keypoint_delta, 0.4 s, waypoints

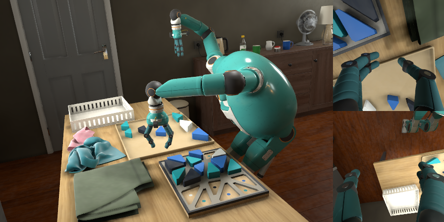R 54 267 1913, 0 100 0, 16 0 -99, 126, tips 0 -75 146, 12 74 147, -12 74 147. L -74 527 1106, 0 100 -1, -99 0 12, 41, tips 0 30 146, 12 -28 147, -12 -28 147. Base. Camera 1361, -3 33 94, 100 9 0

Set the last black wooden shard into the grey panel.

R500500500i500500500m500500500 L454500632495500491505501513t500500500i500500500m500501500 B500500500
